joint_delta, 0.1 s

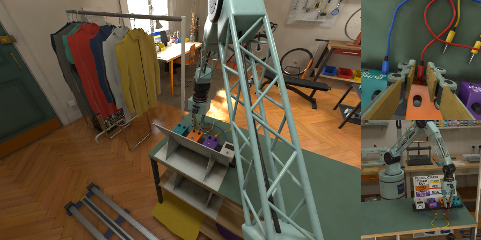R joints 12 46 103 0 31 -143, 798 -158 61, 0 0 -100, -75 -66 0, 24. Torso joints 155. Base. Camera 63 185 777, 75 -23 -62, -29 -96 0

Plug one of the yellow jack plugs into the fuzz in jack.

R505490493500517504500 B500500500
